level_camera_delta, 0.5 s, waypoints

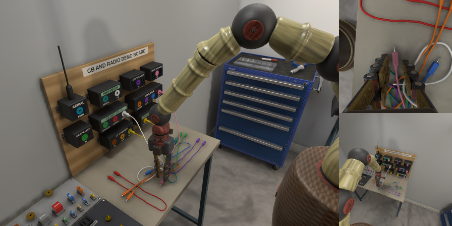R -26 700 662, 2 100 -10, -93 6 37, 23. Camera 743, 0 52 86, 100 -1 0

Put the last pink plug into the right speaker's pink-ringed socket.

R501519500507500504500
